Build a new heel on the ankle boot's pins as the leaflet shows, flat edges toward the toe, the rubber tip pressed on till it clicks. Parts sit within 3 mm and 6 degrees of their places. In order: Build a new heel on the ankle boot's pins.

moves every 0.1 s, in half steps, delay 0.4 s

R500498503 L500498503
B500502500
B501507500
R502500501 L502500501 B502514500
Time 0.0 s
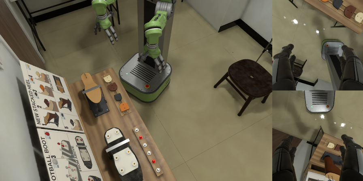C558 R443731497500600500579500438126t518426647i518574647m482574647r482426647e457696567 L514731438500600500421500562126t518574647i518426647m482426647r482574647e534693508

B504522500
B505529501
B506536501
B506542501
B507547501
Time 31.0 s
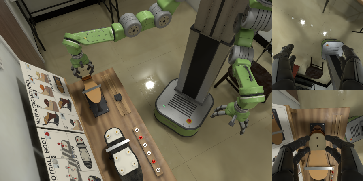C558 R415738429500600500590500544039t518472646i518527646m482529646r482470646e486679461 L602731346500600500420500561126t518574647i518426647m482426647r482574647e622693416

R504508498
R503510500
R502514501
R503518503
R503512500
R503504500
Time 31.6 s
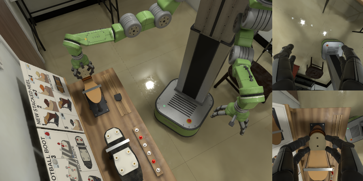C558 R416739429500600500589500545039t518472646i518527646m482529646r482470646e486679461 L602731345500600500420500561126t518574647i518426647m482426647r482574647e622693416

hold
hold
hold
R503500503t500505499i500492498m500490498r500510498
R503498503t500499500i500499500m500499500r500500501
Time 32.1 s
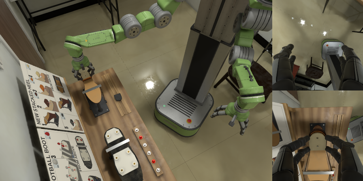C558 R415742429500600500589500545039t518472646i518527646m482529646r482471646e486681461 L602731346500600500420500561126t518574647i518426647m482426647r482574647e622693416

R503494503i500501500m500501500r500499500
R503490500t500499500i500501500m500501500r500499500
R503480500t500499500i500502500m500502500r500499500
R506472500t500498500i500502500m500503500r500498500
R521472500500510500500t500491500i500510500m500509500r500492500
R537476498500524500500t500490500i500511500r500491500
R554482496500542500500
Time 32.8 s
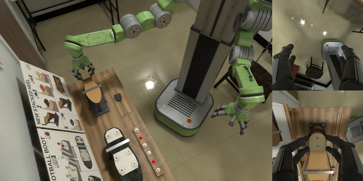C558 R416742429500600500589500545042t518471646i518529646m482531646r482468646e486681461 L602731345500600500420500561126t518574647i518426647m482426647r482574647e622693416

R563484494500560500500r500497500
R575492491501578498500
R579498489501590498500
R576508489500594497500i500500501m500501501
R570516490500598497500
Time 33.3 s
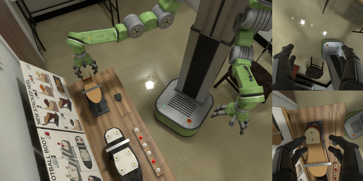C558 R422735428499600499595501530063t518461646i518539646m482539646r482460647e491682462 L602731345500600500420500561126t518574647i518426647m482426647r482574647e622693416

R565526490500598497500
R560532489500598497500
R556538488500598497500
R547542488501596498500
R542548489500596500500
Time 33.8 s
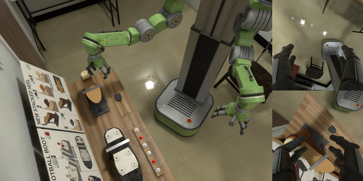C558 R438735426499600500593501464065t518460646i518541646m482541646r482459647e505692464 L602731345500600500420500561126t518574647i518426647m482426647r482574647e622693416

R539552489498596499500
R535556488498598499500
R527560487500598500500
R522564487500596500500
R519568487500596500500
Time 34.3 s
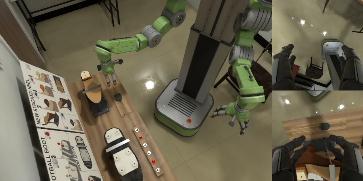C558 R453746423499600500524501403065t518460646i518541647m482541647r482459647e514705465 L602731345500600500420500561126t518574647i518426647m482426647r482574647e622693416

R518568486497590500500
R515566486499580502500
R512558489499566502500
R509550492499550502500
R505540497497532500500
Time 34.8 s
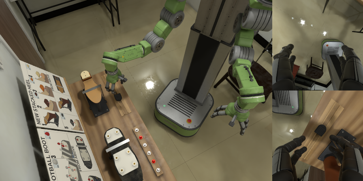C558 R459760420500600501449501414065t518460646i518541647m482541647r482459647e519716466 L602731345500600500420500561126t518574647i518426647m482426647r482574647e622693416

R503528500497518500500
R502514501
R502504501
hold
hold
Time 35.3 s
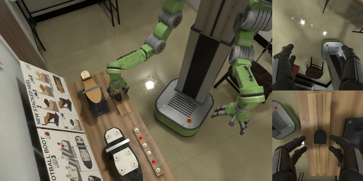C558 R462777416500600500409500459065t518460646i518541647m482541647r482459647e521720466 L602731345500600500420500561126t518574647i518426647m482426647r482574647e622693416

hold
hold
R500498503
R499498504
hold
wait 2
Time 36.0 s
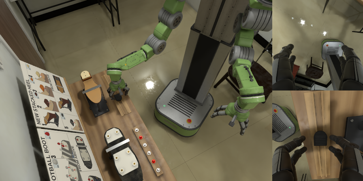C558 R462779416500600500407500462065t518460646i518541647m482541647r482459647e521720467 L602731345500600500420500561126t518574647i518426647m482426647r482574647e622693416

R491498495
R485498490502502501500
R487496491
hold
hold
hold
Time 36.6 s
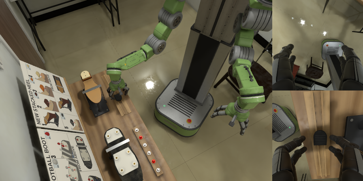C558 R462779416500600500407500462065t518460646i518541647m482541647r482459647e521720466 L602731345500600500420500561126t518574647i518426647m482426647r482574647e622693416

R502510501t500503501i500497500m500497500r500503500
R502522501t500508501i500492500m500492500r500508500
R502524501t500512500i500488500m500488500r500512500
R500518500t500512500i500488500m500488500r500512500
R502514501t500503499i500496499m500496499r500503499
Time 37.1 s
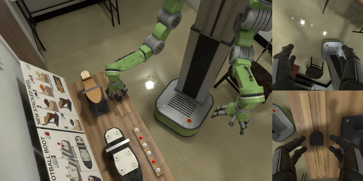C558 R460779415500600500407500463065t518460646i518541647m482541647r482459647e519719465 L602731345500600500420500561126t518574647i518426647m482426647r482574647e622693416

R502510501t500507498i500489497m500489497r500511497
Rt500512497i500483495m500482495r500518496
R502502501t500514496i500480494m500479494r500521494
Ri500482495
hold
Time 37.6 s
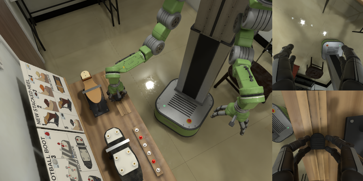C558 R460784415500600501407500463040t518473647i518528647m482529647r482471646e519719465 L602731345500600500420500561126t518574647i518426647m482426647r482574647e622693416

R500498503i500483495
R500494503498500499500
R500484503498496499500
R497472503500488500500
R493458505500474500500
R488448508500458500500
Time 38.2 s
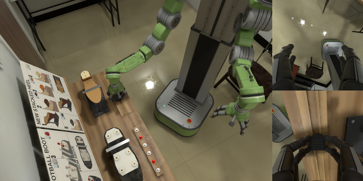C558 R460784415500600500407500463033t519476646i518525646m482527646r482474646e519719465 L603731345500600500420500561126t518574647i518426647m482426647r482574647e622693416

R485436511500438500500
R482430514500422500500
R483426517500410500500
R483424517500402500500
R481426515503398500500
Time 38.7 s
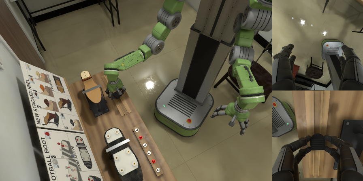C558 R458777416500600500415500447033t519476646i518525646m482527646r482474646e518718465 L602731345500600500420500561126t518574647i518426647m482426647r482574647e622693416

R478430516503398500500
R478434516503398500500
R474436517500398500500
R469440518500398500500
R463444518501400498500
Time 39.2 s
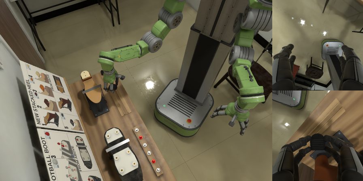C558 R454758420500600499478499402033t519476646i518525646m482527646r482474646e515713465 L602731345500600500420500561126t518574647i518426647m482426647r482574647e622693416

R456450517503400500500
R449454516502398501500
R439464518500398500500
R432474517500400500500
R427486516499404502500
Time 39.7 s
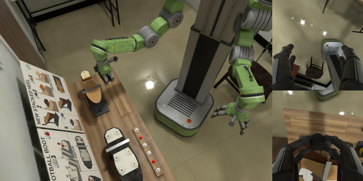C558 R447744423500600499556500417033t519476646i518525646m482527646r482474646e508702464 L602731345500600500420500561126t518574647i518426647m482426647r482574647e622693416

R427494516499410502500
R433504513499426502500
R443508511500442503500
R457512507500462503500
R471510506499480504500
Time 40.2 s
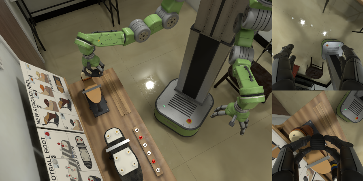C558 R432735427501600500600499491033t519476646i518525646m482527646r482474646e496689462 L602731345500600500420500561126t518574647i518426647m482426647r482574647e622693416

R486506504497492503500
R497502500499498502500
hold
hold
hold
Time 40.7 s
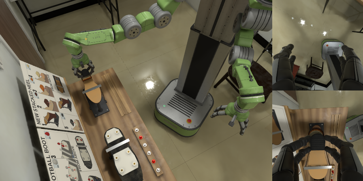C558 R416737429501600501590499543033t519476646i518525646m482527646r482473646e486682461 L602731345500600500420500561126t518574647i518426647m482426647r482574647e622693416

hold
hold
R504496501
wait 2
R503500500
hold
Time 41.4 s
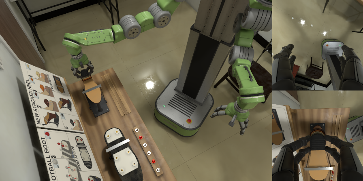C558 R415738429500600500590500544034t519475646i518525646m482527646r482473646e485682461 L602731345500600500420500561126t518574647i518426647m482426647r482574647e622693416

R503500500
R503500500
R504504498
R503506500
R504506501
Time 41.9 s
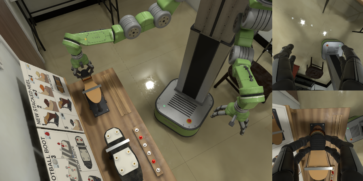C558 R415738429500600500590500544034t519475646i518525646m482527646r482473646e486682461 L602731345500600500420500561126t518574647i518426647m482426647r482574647e622693416

R503506503
hold
hold
Rt500509498i500487496m500485496r500515496
R503500500t500503499i500496499m500495499r500505499
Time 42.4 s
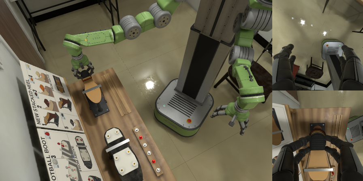C558 R415739429500600500590500544034t519475646i518525646m482527646r482473646e486683461 L602731345500600500420500561126t518574647i518426647m482426647r482574647e622693416

R503498500t500499500i500501500m500501500r500499500
R503496500t500499500i500501500m500501500r500499500
R503490500t500499500i500501500m500502500r500499500
R502484501t500498500i500502500m500502500r500498500
R503482503t500494500i500506500m500505500r500495500
R503482503t500494500i500507500m500505500r500495500
Rt500495500m500503500
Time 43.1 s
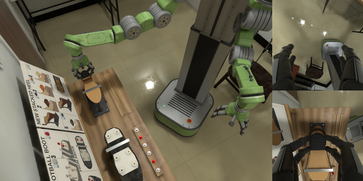C558 R415740429500600500590500544037t519474646i518527646m482529646r482471646e486683461 L602731345500600500420500561126t518574647i518426647m482426647r482574647e622693416

hold
R503498500r500499501
hold
Rt500502500i500498500m500498500r500502500
Rt500508501i500492501m500492501r500508500
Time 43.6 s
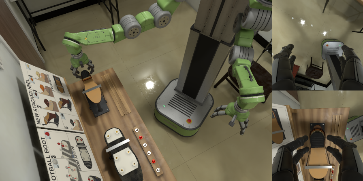C558 R415736429500600500590500544051t519467646i518533646m482534646r482466646e486682461 L602731345500600500420500561126t518574647i518426647m482426647r482574647e622693416

Rt500511501i500489501m500488501r500512500
Rt500512500i500488500m500488500r500512500
Rt500511500i500488500m500488500r500512500
Rt500510497i500487496m500487496r500513496
Rt500502500i500499500m500498500r500501500
Rt500503499i500496499m500495499r500504499
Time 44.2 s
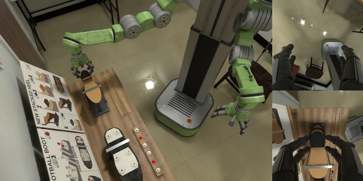C558 R416736429500600500590500544039t519473647i518528647m482528647r482472647e486681461 L602731345500600500420500561126t518574647i518426647m482426647r482574647e622693416

Rt500514494i500481492m500480491r500519492
Rt500500501i500500501m500501501r500500501
Rm500507503
R500500503
R500504506
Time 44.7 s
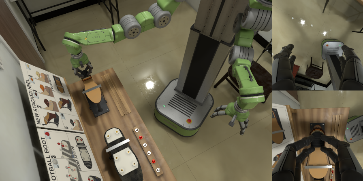C558 R416736429500600500590500544016t519484646i518516646m482515646r482484646e486681461 L602731345500600500420500561126t518574647i518426647m482426647r482574647e622693416

R500512506
R502520504t500499500
R503526503
R503532503t500498500
R502534501
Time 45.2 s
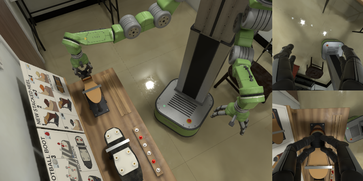C558 R415737429500600500590500544015t519485647i518516646m482515646r482484646e485682461 L602731345500600500420500561126t518574647i518426647m482426647r482574647e622693416

R500532503m500501501
R502520504t500499500r500501500
R502510504t500505499i500492498m500492498r500508498
R500508503t500511496i500485494m500485494r500516494
Rt500514494i500480491m500480491r500520491
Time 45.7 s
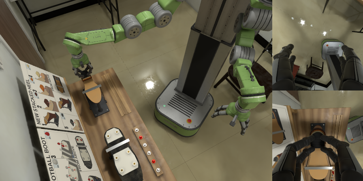C558 R415737429499600500590501544015t519485646i518516646m482516646r482484646e485682461 L603731346500600500420500561126t518574647i518426647m482426647r482574647e622693416

R505504504t500494502i500507503m500507503r500493503
Rt500490504
Rt500489504i500512504m500511503r500489503
R503498503t500485503i500515502m500515502r500485502
R502494501t500479501i500520501m500521501r500479501
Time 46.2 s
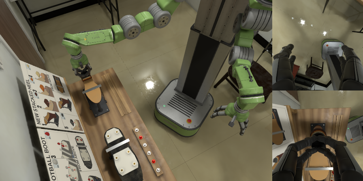C558 R415738429500600500590500544000t518493643i518505642m482506642r482494642e485682461 L602731345500600500420500561126t518574647i518426647m482426647r482574647e622693416

R500492500t500474500i500526500m500523500r500477500
Rt500488499i500513500m500512500r500486500
Rt500499500i500504500m500504500r500496500
Rt500505500i500498500m500499500
Ri500498500r500502500
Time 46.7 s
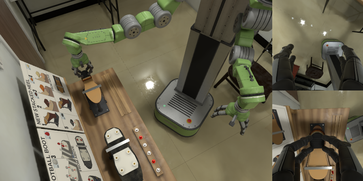C558 R415737430500600500590500544026t518478647i518520646m482520646r482480646e485682461 L603731346500600500420500561126t518574647i518426647m482426647r482574647e622693416

hold
R503502500i500499500
R503506500
R503512500
R504516498
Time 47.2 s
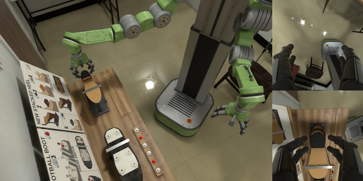C558 R415736430500600500590500544055t518465646i518536646m482535646r482464647e485681461 L602731346500600500420500561126t518574647i518426647m482426647r482574647e622693416

R504518498
R504516498
hold
R502500501
hold
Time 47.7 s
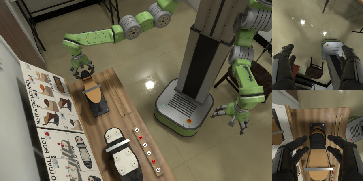C558 R415739429500600500590500544054t518465646i518535647m482535646r482465646e486683461 L602731345500600500420500561126t518574647i518426647m482426647r482574647e622693416

hold
Rt500503500i500497500m500497500r500503500
Rt500505500i500495500m500495500r500505500
Rt500505500i500495500r500505500
Rt500505500i500495500m500495500r500505500
Rt500501500i500499500m500499500r500501500
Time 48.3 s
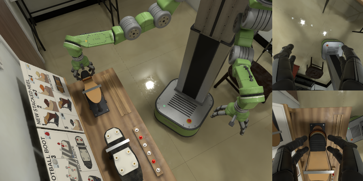C558 R415741429500600500590500544054t518465646i518535647m482535646r482465646e486684461 L602731345500600500420500561126t518574647i518426647m482426647r482574647e622693416

Rt500510497i500485496m500484496r500516496
Rt500523492i500467487m500466487r500534487
Rt500532486i500456477m500454477r500546477
Rt500528488i500461481m500459480r500542480
R506502500t500518493i500469487m500468487r500530488
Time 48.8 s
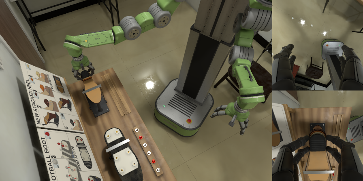C558 R415741429500600500590500544042t518471646i518530647m482531647r482469647e486684461 L602731345500600500420500561126t518574647i518426647m482426647r482574647e622693416

R504502498t499512496i500477492m500477492r500523492
R505500497t499506498i500486496m500486496r500515496
Rt499503499i500491498m500491498r500509498
Rt500501500i500495499m500495499r500505499
Rt500500501i500497500m500498500r500503500
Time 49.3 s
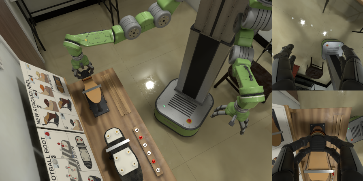C558 R415740430500600500590500544030t519478645i518524645m482524645r482476645e486683461 L602731346500600500420500561126t518574647i518426647m482426647r482574647e622693416

R504502498t500501500i500498500
Rm500498500r500503499
R504498498t500500499i500499499m500499500r500503499
R504494498t500499500i500499500m500500501r500502500
R504494498t500501500i500497499m500498500r500505499
